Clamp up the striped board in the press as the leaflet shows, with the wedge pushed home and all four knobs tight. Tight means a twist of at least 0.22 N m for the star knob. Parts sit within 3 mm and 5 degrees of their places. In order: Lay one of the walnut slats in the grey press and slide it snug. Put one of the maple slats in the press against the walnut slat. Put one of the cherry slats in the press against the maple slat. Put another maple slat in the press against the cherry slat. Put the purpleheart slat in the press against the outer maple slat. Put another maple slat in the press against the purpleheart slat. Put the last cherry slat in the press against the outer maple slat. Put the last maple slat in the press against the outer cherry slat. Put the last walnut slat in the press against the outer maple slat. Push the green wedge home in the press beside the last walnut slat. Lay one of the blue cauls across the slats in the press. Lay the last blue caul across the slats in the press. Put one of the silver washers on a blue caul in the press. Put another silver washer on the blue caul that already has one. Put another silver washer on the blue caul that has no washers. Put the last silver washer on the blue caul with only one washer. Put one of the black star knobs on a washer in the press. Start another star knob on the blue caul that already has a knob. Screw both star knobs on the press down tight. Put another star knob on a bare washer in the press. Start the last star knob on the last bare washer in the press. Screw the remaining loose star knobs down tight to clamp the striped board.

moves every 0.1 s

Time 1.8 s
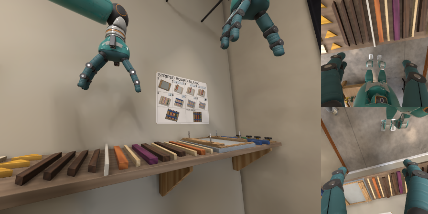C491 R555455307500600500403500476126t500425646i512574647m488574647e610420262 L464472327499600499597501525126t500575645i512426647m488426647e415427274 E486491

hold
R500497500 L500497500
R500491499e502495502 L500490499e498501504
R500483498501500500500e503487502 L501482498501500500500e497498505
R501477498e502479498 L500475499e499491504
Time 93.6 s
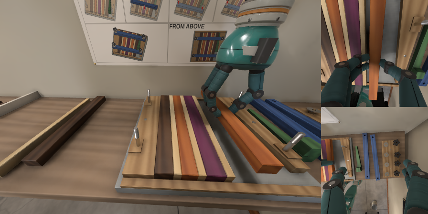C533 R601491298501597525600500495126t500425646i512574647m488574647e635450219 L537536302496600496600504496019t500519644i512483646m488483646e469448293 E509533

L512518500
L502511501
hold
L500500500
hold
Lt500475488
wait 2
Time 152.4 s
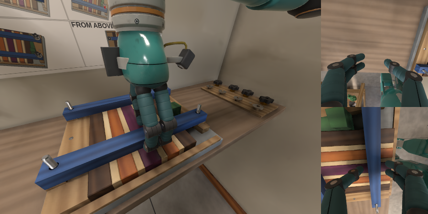C533 R495537288500600492548493412049t500466645i512532646m488533647e566481314 L413521261500600500588500547044t500531645i512470647m488470646e381430201 E478533

R516470509
R521472511
R519481510
R512490506
R505496503
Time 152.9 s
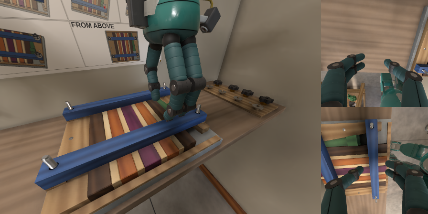C533 R503524292500600493548494412050t500466645i512533646m488533647e575473315 L413521261500600500588500547044t500531645i512470647m488470646e381431201 E478533

hold
R500500500
hold
Rt500498501i500503501m500502500
Rt500488503i500512503m500512502
Rt500475504i500526503m500523503
Rt500466500i500530500m500535500
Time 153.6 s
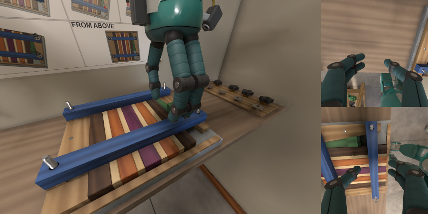C533 R504524293500600493548493412073t500454649i512545650m488544649e576473315 L413521261500600500588500547044t500531645i512470647m488470646e381430201 E478533

Rt500474498i500528497m500526498
Rt500485497i500518497m500518497
Rt500492498i500510498m500508498
hold
hold
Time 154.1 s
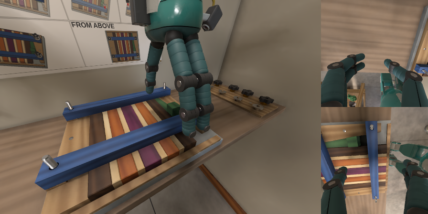C533 R503524293500600493548493412126t500426646i512574647m488573647e575473315 L413521261500600500588500547044t500531645i512470647m488470646e381430201 E478533

R505500507t500508500i500492500m500492500
R511500515t500512500i500488500m500489500
R519500527501500500500i500489499m500490499
R526501536t500508499i500490499m500491499
R530502541501500500500t500506499i500489499m500490499e534491491
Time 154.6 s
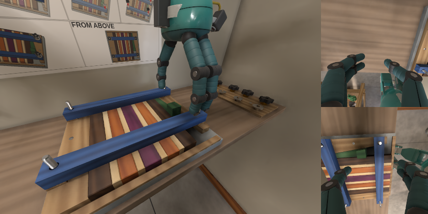C533 R511524303500600493548494412105t500438646i512560647m488560647e585472313 L413521261500600500588500547044t500531645i512470647m488470646e381430201 E478533

R530502542t500506499i500488500m500489499
R530502542502500500500t500506500i500487500m500488500
R530502542t500507500i500487495m500487496
R531502543502500500500t500508500i500487490m500487491
R531503543t500508500i500487485m500487485
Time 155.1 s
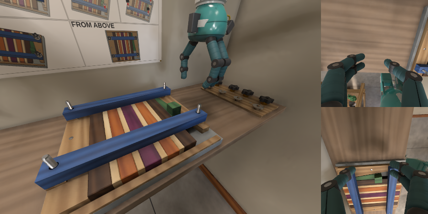C533 R528525326500600495548496412074t500448646i512539642m488540642e599468308 L413521261500600500588500547044t500531645i512470647m488470646e381430201 E478533

R530502543502500500500t500509497i500489489m500488488
R530503543t500509493i500491494m500490493
R530504542502500500500t500509490i500497498m500497498
R530506541502500500500t500513487i500497500m500496500
R529512540t500511490i500498500
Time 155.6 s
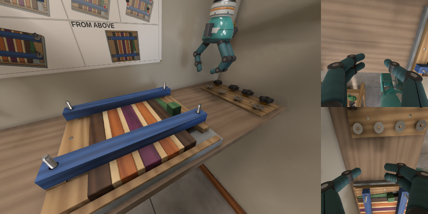C533 R544527350500600497548498412046t500464635i512527631m488528631e603468306 L413521261500600500588500547044t500531645i512470647m488470646e381430201 E478533

R527519539502500500500t500509494m500498500
R524526536t500499503i500497499m500498499
R522529532502501500500t500503502i500492497m500492497
R516524523t500501499i500499500m500499500
R511517515502500499500t500506495i500501499m500501499
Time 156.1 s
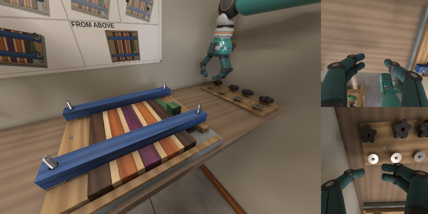C533 R556540367499600498547499412032t500472631i512522629m488522629e599474307 L413521261500600500588500547044t500531645i512470647m488470646e381430201 E478533

R504508507t500501498i500504501m500504501
R501502502501500500500
Rt500499501
Ri500501501
hold
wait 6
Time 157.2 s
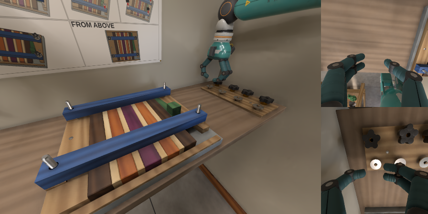C533 R558542369500600500548500412035t500473630i512526631m488525630e599475307 L413521261500600500588500547044t500531645i512470647m488470646e381430201 E478533

R501504499
R502509498
R502514498
R501516499
R500515500
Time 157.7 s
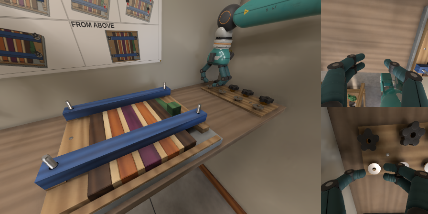C533 R558548368500600500548500412035t500473630i512526631m488525630e599477307 L413521261500600500588500547044t500531645i512470647m488470646e381430201 E478533

R500511500
R500506500
hold
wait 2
Rt500505500i500495500m500495500
hold
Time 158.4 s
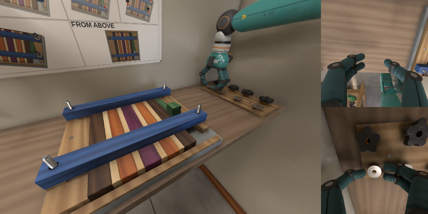C533 R558550368500600500548500412033t500474630i512525631m488525630e598479307 L413521261500600500588500547044t500531645i512470647m488470646e381430201 E478533

Rt500505500i500495500
Ri500495500m500495500
Rt500502500i500495500m500495500
Rt500502500i500495500
Rt500498500i500495500m500501500
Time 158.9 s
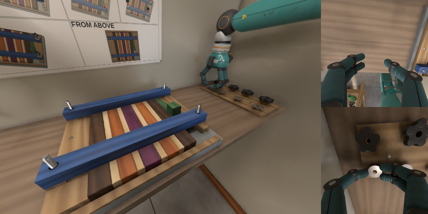C533 R558550368500600500548500412022t500479630i512518631m488518630e598479307 L413521261500600500588500547044t500531645i512470647m488470646e381430201 E478533

Rt500500499i500499499m500499499
Rt500502498i500499499m500498499
Rt500503499i500499499m500497500
R500498500
R500494500
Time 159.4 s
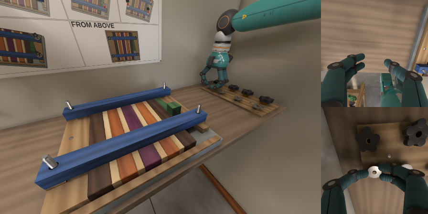C533 R558550368500600500548500412020t500480629i512515630m488517631e598478307 L413521261500600500588500547044t500531645i512470647m488470646e381430201 E478533

R499485499m500497499
R497475498t500502500i500499500
R488469494
R475468486t500503499i500498500m500497499
R465471480
